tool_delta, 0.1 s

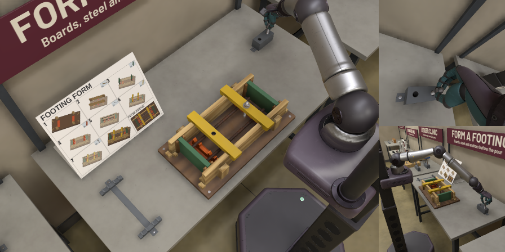R 345 1235 1292, 0 100 1, -24 -1 97, 12, tips 15 32 124, 24 59 125, 5 60 125, -10 43 56, -22 42 51. Base. Camera 2154, -1 85 52, 100 1 0

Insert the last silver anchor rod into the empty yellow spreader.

R500500472500500500488t500513496i499494498m500492497r500500500l500500500 B500500500
